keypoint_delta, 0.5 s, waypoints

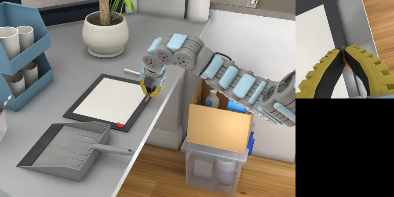R 30 947 1534, -7 92 40, 91 22 -35, 1. Camera 1826, 1 54 84, 100 -2 0

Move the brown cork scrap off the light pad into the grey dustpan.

R412441396466505465459504478
